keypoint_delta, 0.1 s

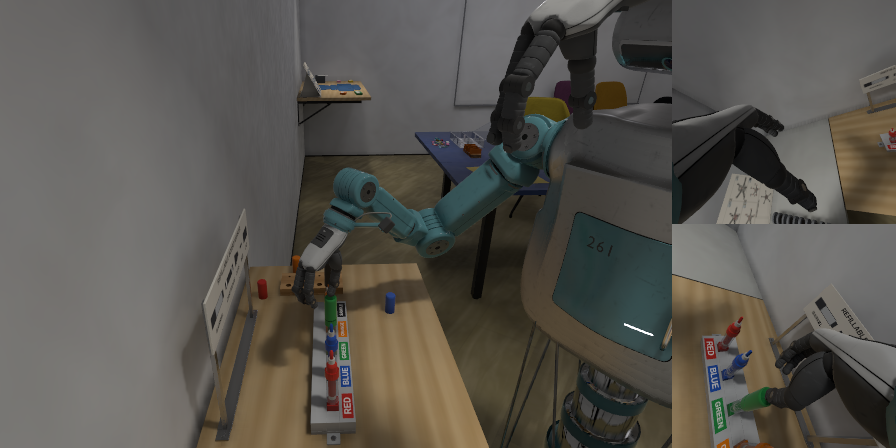R -33 480 687, 0 100 0, -76 0 -65, 33, tips 15 23 124, 24 70 125, 7 71 125. L 189 82 382, 0 100 0, 85 0 53, 96, tips 15 12 123, 21 -106 124, 4 -106 125. Base. Camera 1465, 0 43 90, 100 1 0

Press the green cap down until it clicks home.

R500509500503500503496500497t500500500i500500500m500500500 L500500500 B500500500
